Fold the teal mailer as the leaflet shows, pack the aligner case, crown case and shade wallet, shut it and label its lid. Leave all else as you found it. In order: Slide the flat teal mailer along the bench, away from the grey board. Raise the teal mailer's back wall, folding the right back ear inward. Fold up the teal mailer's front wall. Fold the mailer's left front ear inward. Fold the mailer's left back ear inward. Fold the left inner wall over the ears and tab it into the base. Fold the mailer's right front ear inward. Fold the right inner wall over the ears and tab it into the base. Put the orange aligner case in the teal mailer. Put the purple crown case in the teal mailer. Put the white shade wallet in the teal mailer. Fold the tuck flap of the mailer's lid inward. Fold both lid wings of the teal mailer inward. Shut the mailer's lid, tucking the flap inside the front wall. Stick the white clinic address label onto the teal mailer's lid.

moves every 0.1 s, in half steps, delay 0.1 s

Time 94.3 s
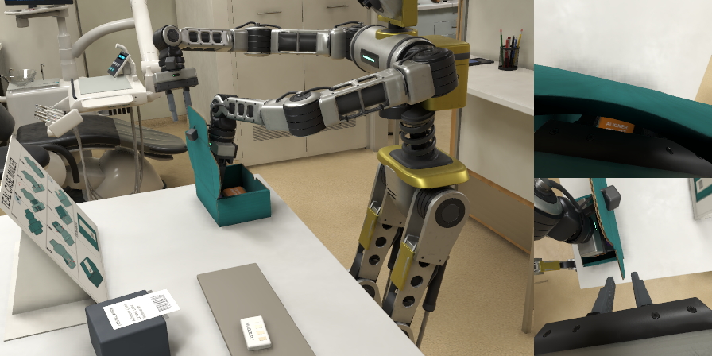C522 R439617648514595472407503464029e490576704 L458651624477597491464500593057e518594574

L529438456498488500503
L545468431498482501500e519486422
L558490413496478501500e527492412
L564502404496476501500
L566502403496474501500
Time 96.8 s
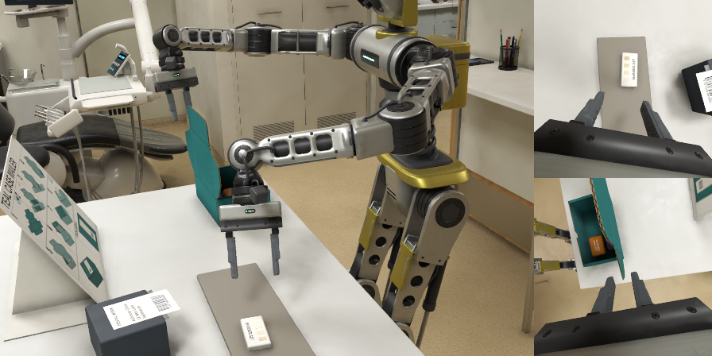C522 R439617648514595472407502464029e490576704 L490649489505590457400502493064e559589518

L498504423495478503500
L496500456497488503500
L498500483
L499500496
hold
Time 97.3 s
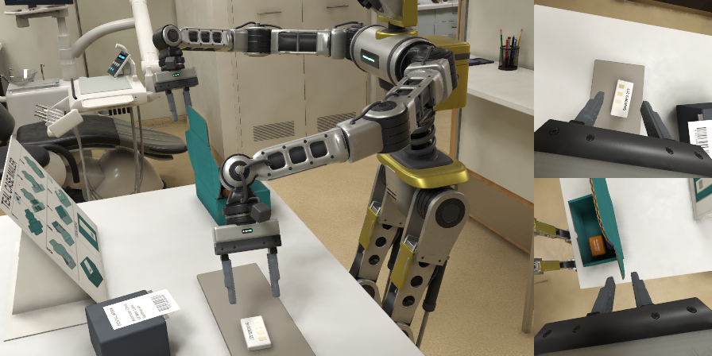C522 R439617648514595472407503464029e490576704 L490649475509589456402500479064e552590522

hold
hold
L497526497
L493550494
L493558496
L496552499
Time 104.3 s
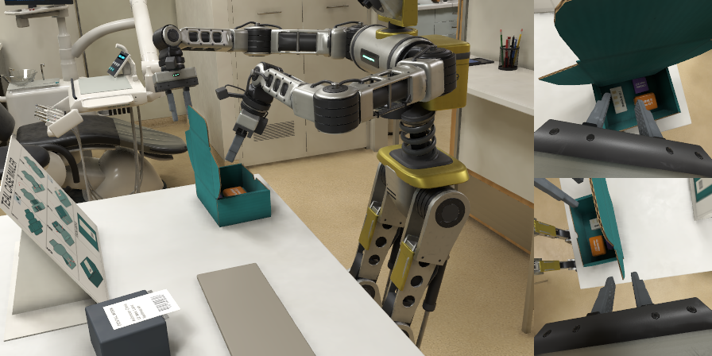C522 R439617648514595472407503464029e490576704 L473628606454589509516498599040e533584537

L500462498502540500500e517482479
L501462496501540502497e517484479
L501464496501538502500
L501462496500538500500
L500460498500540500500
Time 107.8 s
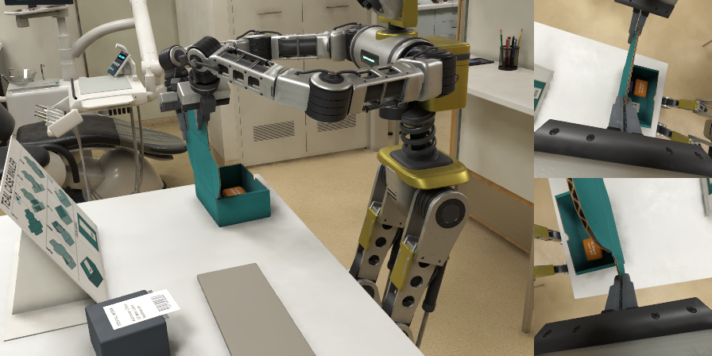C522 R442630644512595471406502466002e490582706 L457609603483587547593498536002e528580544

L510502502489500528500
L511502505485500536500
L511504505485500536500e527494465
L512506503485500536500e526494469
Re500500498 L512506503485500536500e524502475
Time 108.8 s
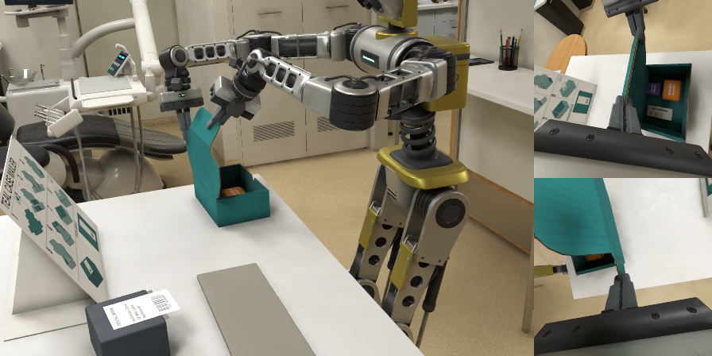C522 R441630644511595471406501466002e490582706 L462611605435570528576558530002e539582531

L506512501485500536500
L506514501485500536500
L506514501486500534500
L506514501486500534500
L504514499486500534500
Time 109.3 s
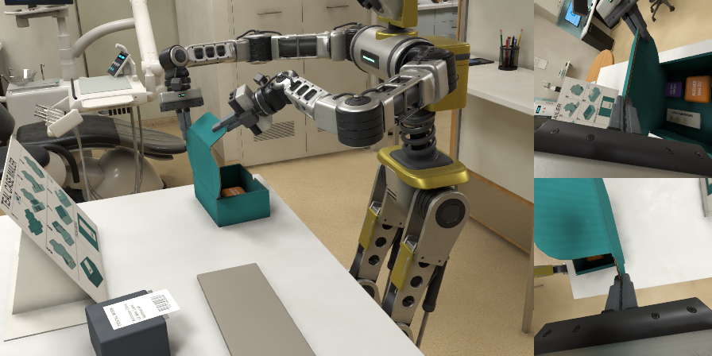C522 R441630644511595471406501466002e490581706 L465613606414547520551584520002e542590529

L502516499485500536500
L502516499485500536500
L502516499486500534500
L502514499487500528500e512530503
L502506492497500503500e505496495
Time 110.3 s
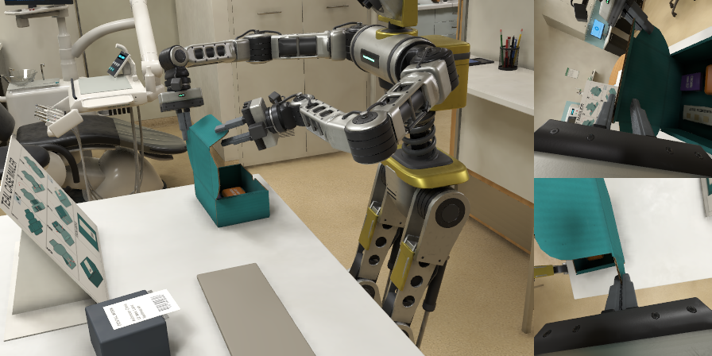C522 R442630644512595471406501466002e490581706 L467615601407533516535593513027e547595526

L514486450509492461500
L514486452509492461503
L510494459509494461500
L504502468511496464500
L497508477509496461500
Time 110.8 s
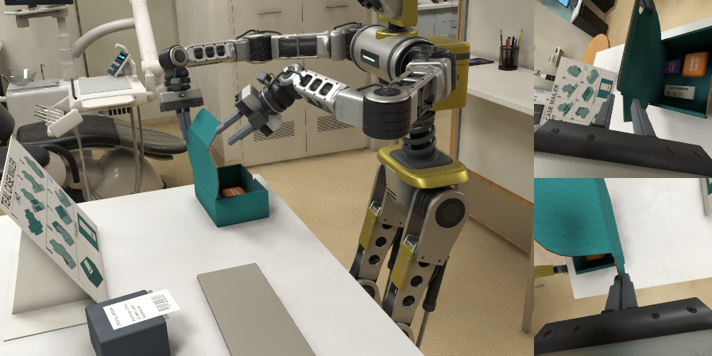C522 R441630644512595471406502466002e490581706 L471612589422561515563574524030e553582521

L494512480509498461500
L494512484509498461500
L494512482509498461500
Re500498500 L494510482509498461500e475484517
L494512482509498463500
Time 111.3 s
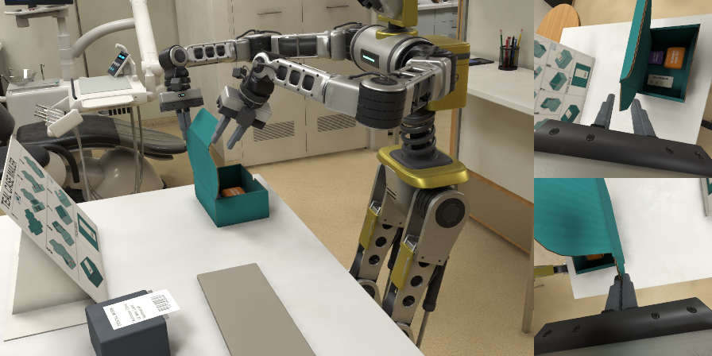C522 R442630644512595471406502466002e490581706 L470615583448583520584545531030e549578523

L494510482509498463500
L494510484509498461500
L495512486509498461500
L496516489508496465500
L495528495506498477500
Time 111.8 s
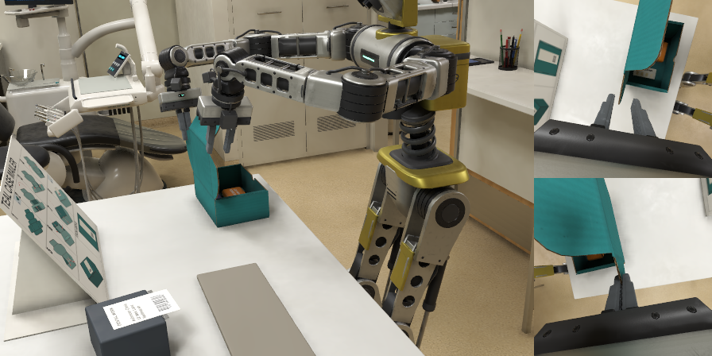C522 R442630644512595471406502466002e490581706 L468617579480594527593510535030e541577529

L493540502502500490500
L493552511
L492554515498498500500
L495534511
L499512504500500500500
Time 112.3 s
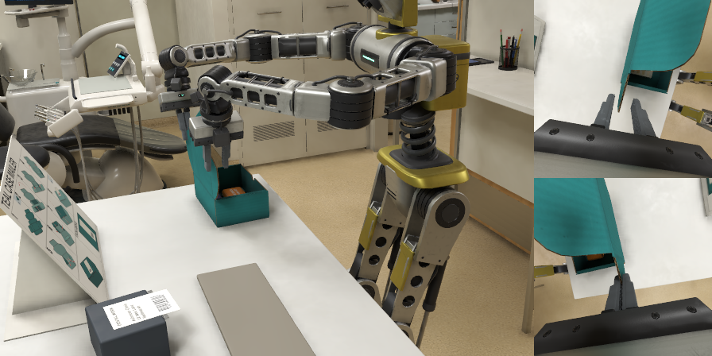C522 R442630644512595471406502466002e490581706 L466628580490595529593499536030e537582533

L500500500
hold
hold
L500500500500500500470
hold
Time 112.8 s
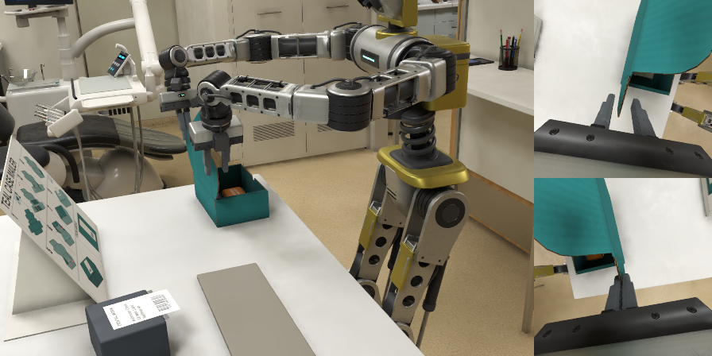C522 R442630644512595471406502466002e490581706 L466630581490595529593499536030e536582533

hold
hold
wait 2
R506500501500514502500 L505500503500484502500e509490490
R510500502500528502500 L509500506500468502500
R512500501500534502500 L511500507500460502500
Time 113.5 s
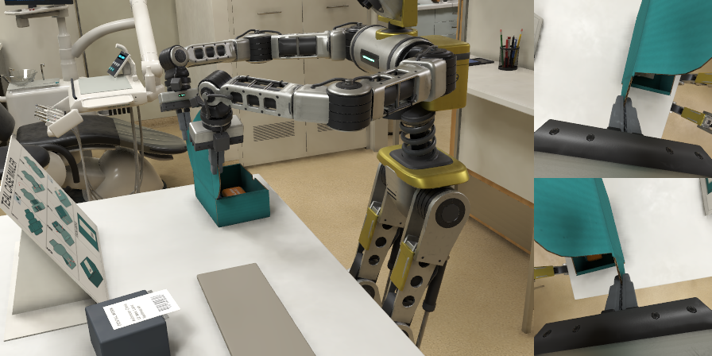C522 R442630644510595471405501470002e491581707 L467630581489595529592499540002e537581533

R510502500500536502500 L509500506500460502500
R513502499500538500500 L510500509500460502500
R515502499500538500500 L510500511500460500500
R513500499500538498500 L508500510500460500500
R513500497500540498500 L507500512500462500500
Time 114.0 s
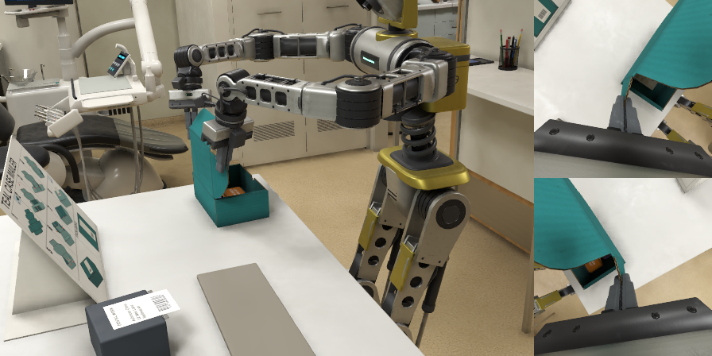C522 R445630645498595469400499503002e493582716 L469630583478595522571501570002e541580529

R513500497500540498500 L507500512500462500500
R515500495500538498500 L507500512500460500500
R514500495502538499500 L505500514500460500500
R512500493502540499500 L503500513500462500500
R512502493500540498500 L503500513500462500500
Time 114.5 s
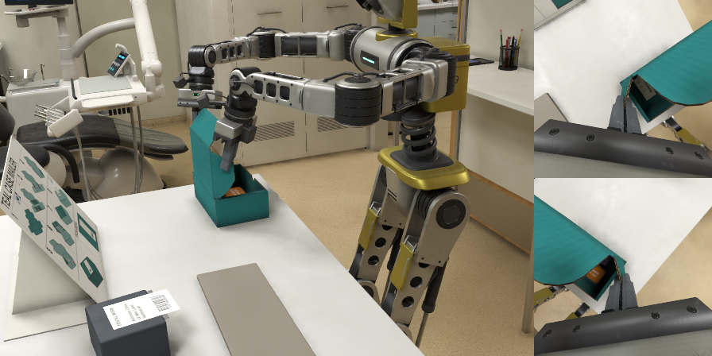C522 R448630644488595471408500538002e494581720 L472630586471595512541501591002e540579530

R512502493500538498500 L503500515500462500500e484488515
R512500493500538498500 L503500515500460500500
R511502490500540498500 L501500515500460500500
R511502490500540498500 L499500514500462500500
R509502490500538500500 L499500514500462500500
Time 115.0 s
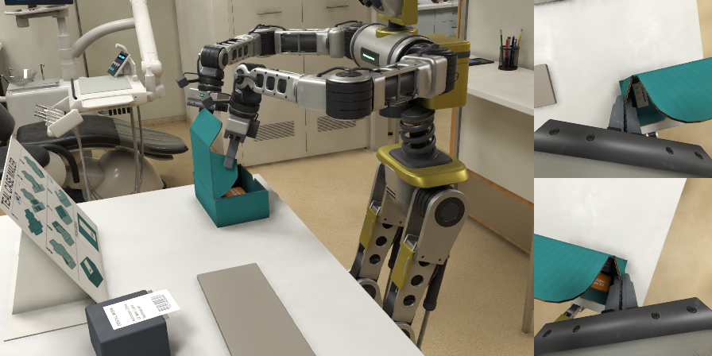C522 R451630642478595477428500569002e494579719 L472630589469595501505500600002e536577533

R511502490500538502500 L501500515499462504500
R513504491497538505500 L503502515498462508500
R514506491494536509500 L504504517497464512500
R518508494493534513500 L506506516496466516500e485494519
R519512496490528518500 L511510515495472521500
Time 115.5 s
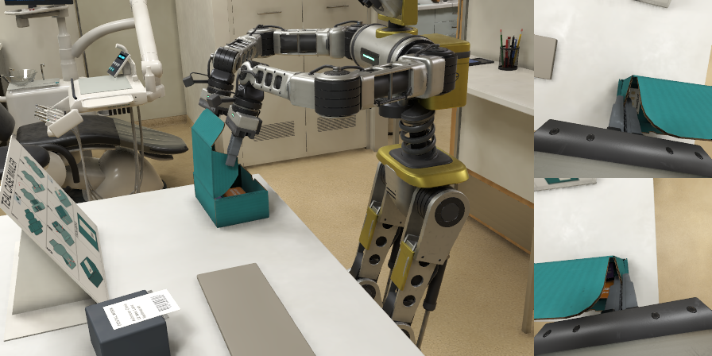C522 R454630639467593485457500590002e493579717 L473630593466593489470500595002e532577539

R522516501488520524500e505508515 L515514514492480527500e492500508
R523520506487512528500 L519518515489488530500e488512516
R523522508488504532500 L521520513484494531500
R523526508488502534500 L522524511483498535500
R523528508487502536500 L520526509481498535500
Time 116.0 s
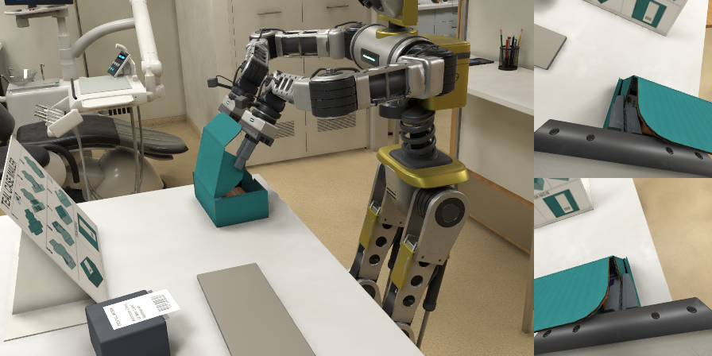C522 R460634640443580480470503595002e495583723 L477634596445580477456496590002e530579541

R519530507488502534500 L519528509481500535500
R517532506488500534500 L517528508482500533500
R513532505490498533500 L513528505482500531500e480532540
R511532505491498531500 L511528505482500531500e480530540
R509530504491498529500 L509528504483502529500e482530539
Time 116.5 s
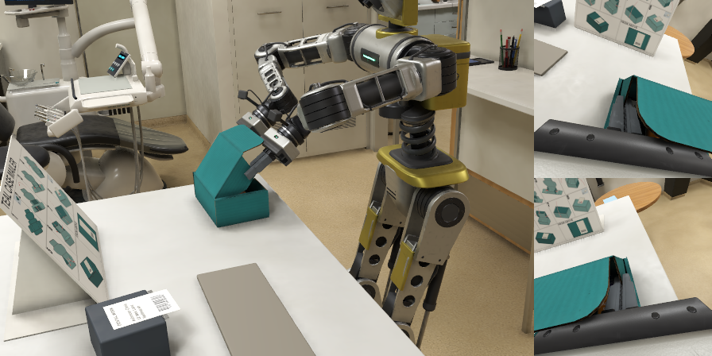C522 R465640642420553471468505595002e500595728 L482641598422553468459494591002e526587548

R507530504491498529500 L508528502483502527500
R507530504493498527500e510536494 L506526501484502525500
R507528504494498525530 L506524501486502523530
L503514503493500513500
L500502502
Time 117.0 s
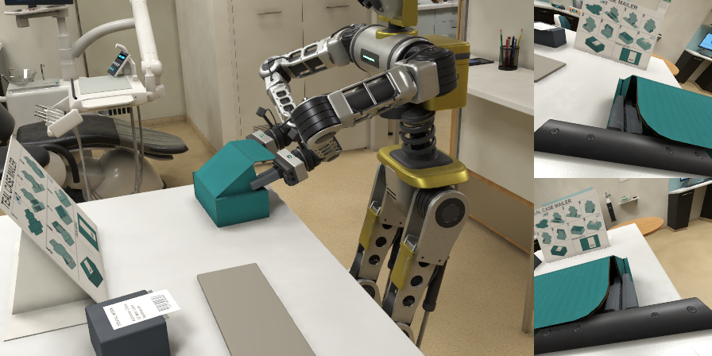C522 R467647643410526466465503594006e503606727 L484647599411527464462496592003e523596557

hold
R501498502502500499500 L504498499499500496500
R520488511505498495500 L523488506498502493500
R539478518508496494500 L540480514498504489500e478450530
R535482517508498494500 L536482513e471436542
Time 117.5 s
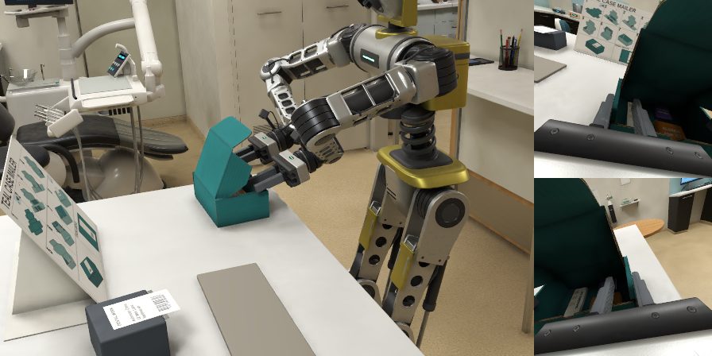C522 R470646644411528465464502593032e504605730 L488646600411528464462498593032e521593560

R518490510 L519488507499500496500e484462531
Le496490507
hold
hold
hold
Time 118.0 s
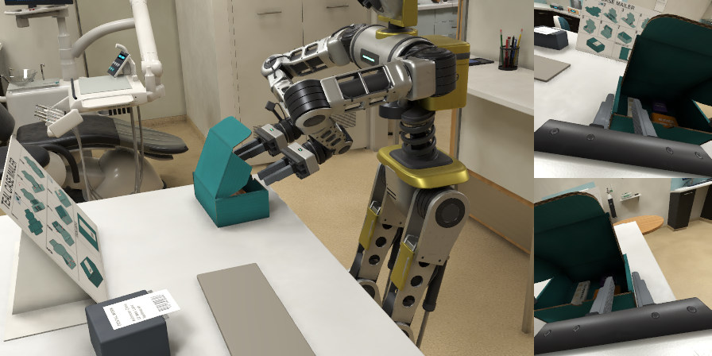C522 R473644646411531465464500593032e504604731 L491644601412531465463500593032e519588564

R493500521501490488487 L498492518492512490500
R486502542502480476476 L496482536486522480500
R484500552501476471500 L495476546483526475500e493446511
R483502545501478471494 L493478546484524473500
R476504531501480471500 L494480542484524473500
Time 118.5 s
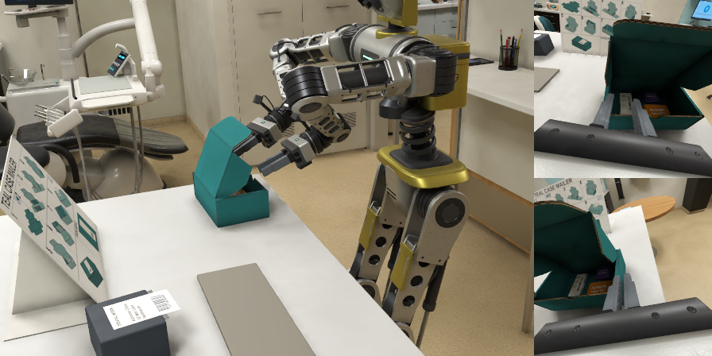C522 R471644654423545455452506588000e511594744 L490640608412540475478514597032e518581565

R469506517497480468500 L495478540485526476500
R462508503495482468500e499458504 L493476537485526476500
R459510490493484468500e474454481 L493472537483526475500
R457512482494486466500 L491466537483526475500
R458510480493488468500 L490464535485524478500e512446503
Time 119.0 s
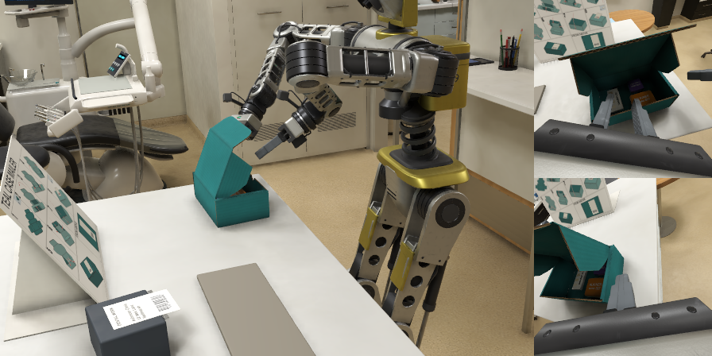C522 R461646656447562442443524578000e515581749 L489634619419557487506530595032e519568565

R470504487e469460466 L493476521491514486500
R488500497499498494500e495502495 L498492508
Re508526510
Re511528515
R500500498e509530513
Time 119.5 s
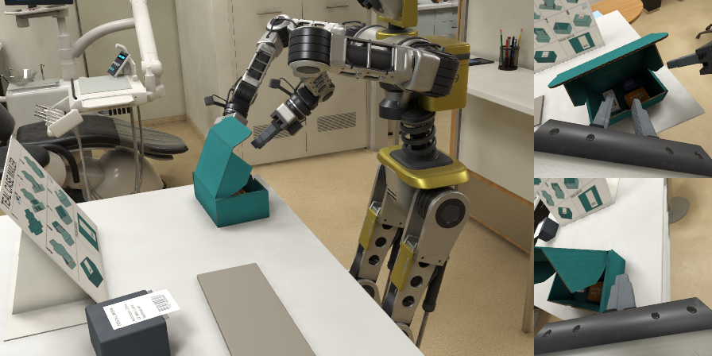C522 R456647654457566438443533575000e509575744 L488630623423564491517534592032e521560565

Re512532511 Le500500502
Re512534511
Re515534514
Re512532509
Re513534507
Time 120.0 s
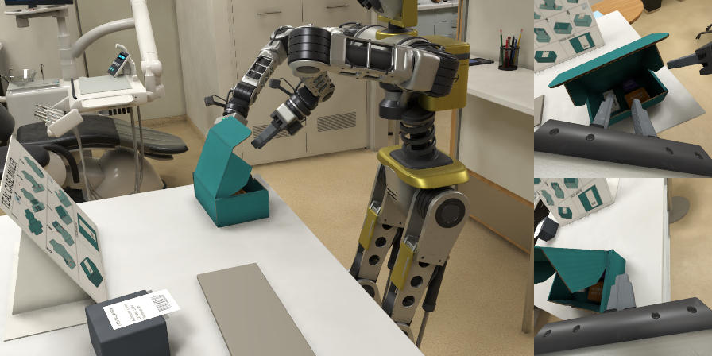C522 R456647654457566439443533575000e512586747 L488629623423564491517534592032e521560565

Re513534507
Re513534505
Re513532505
R494502499499498496500e505528497 L499494504499504498503
R475506492497494485500e486520482 L494478515491512487500
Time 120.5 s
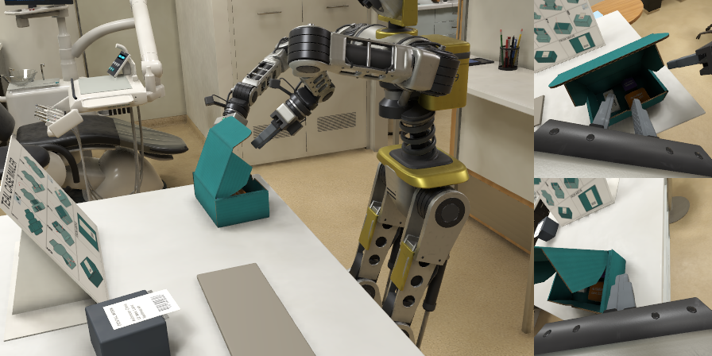C522 R456647654458567438443533575000e515593748 L488630623424564491518534592032e521560565

R459510484494490474500e466514463 L490460524487520478500
R452510478493486468500 L487452528485524476500
R452508478493486468500 L489452528483526475503
R452506478493486468500 L491452531483526475500
R456510479493486468500 L489452530485526476500
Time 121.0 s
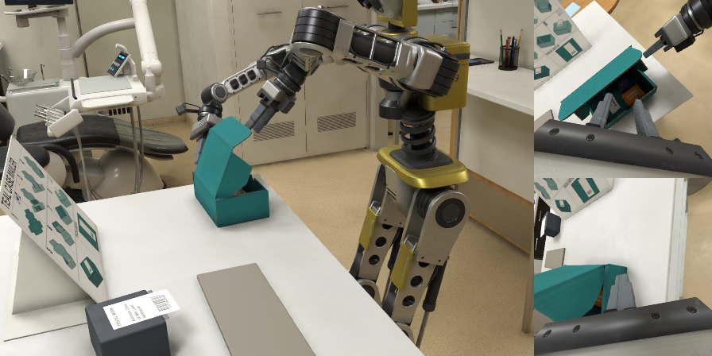C522 R445650650482571432446551567000e507598738 L485619629436577495542540581038e524551565

R460510476493486468500 L486456525486526474500
R468510472495488468500 L481462520483526475507
R480512462497492470500 L470472515483526475500
R495516453498496473500 L456482510483526475505
R507520446498498473500 L444492503483526475500
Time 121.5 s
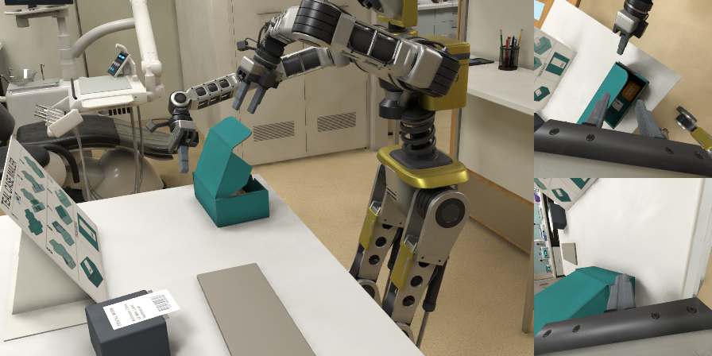C522 R437652641511568428457569558000e496602714 L479609635455589497569537563050e525547568

R513520444500498473500 L434500499483526475506
R520518449501500478500 L431502498483526477500
R525514457503500480500 L433506494484524480500
R527512465504500482500 L442522492489518485500
R523508471505500489500 L455530489494510490500
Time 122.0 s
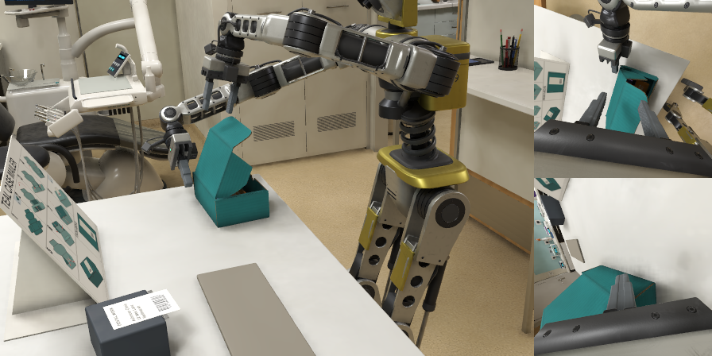C522 R442657628527564428472577558000e493604692 L462609635474596491587527540056e520555580

R514506485503500495500 L475520492
L492506498498500501503
L500500500500500502500
hold
hold
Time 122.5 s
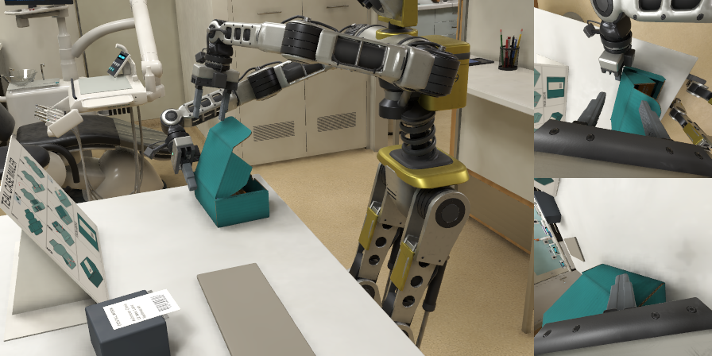C522 R445658625529564429475577559000e494604689 L458613634476597490589526537059e518559585

hold
R500498502500502500500 L507522506500502500500e500500498
R499498504 L516546510
R499500504500502500500 L524554512
L528554511
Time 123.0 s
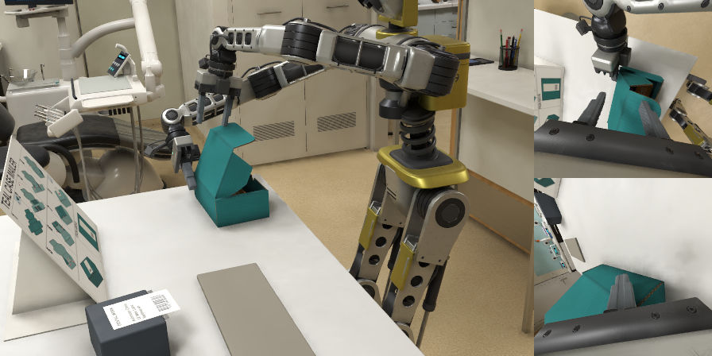C522 R445657625529564429476577559000e494604691 L460619635476597490590526536059e518560584

L525554508
L517554506500500502495
L512554503497500503500
L510552502496500507488
L508550502495500513500e499506504
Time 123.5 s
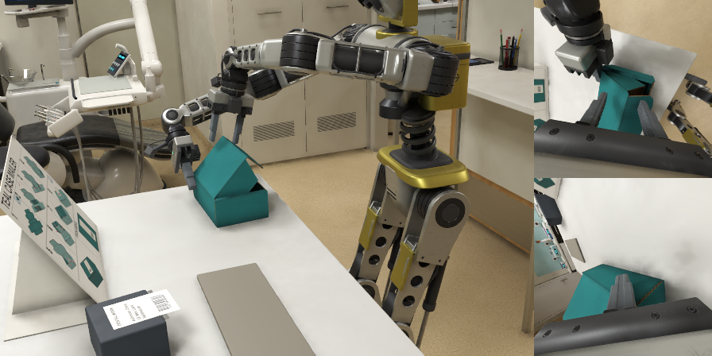C522 R444657625528564429476577560000e494604691 L467632638476596490590526536043e517565583

L504546501493500521500
L502542500490500526500
L504536501487500530500
L506530501488498526500
L506522501491498520500
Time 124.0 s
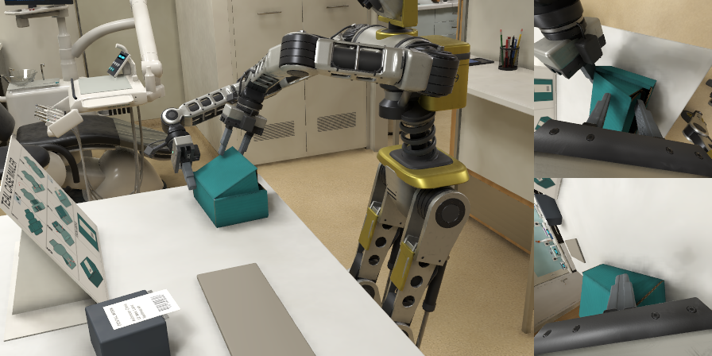C522 R444657625528564429476577560000e494605691 L469643639457589483582546533043e517566585

L508516502498500510500
L512512503501500496514
L515512506505500489500
L513510507508500485507
L513518505509500480500
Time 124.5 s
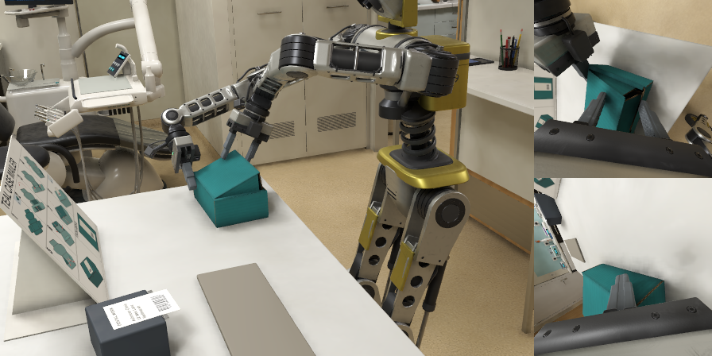C522 R445658625528564429476577560000e494605691 L472646640456588483582547533065e516567587

L511526505510500476500
L510530502508500477500
L508530502507500481500
L504526501505500487500e499518498
L502520500e500508502
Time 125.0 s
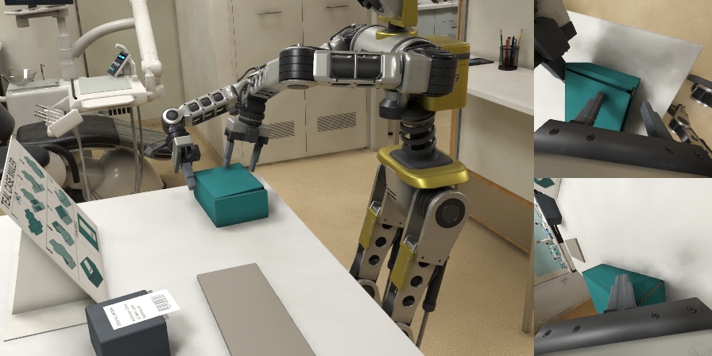C522 R445658625528564429476577560000e494605692 L475652641473596489589530535065e516573585

L500512500
hold
L500506500500500498500
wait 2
R486486509 L500480498
R471474518500502500500 L503454495500498498497
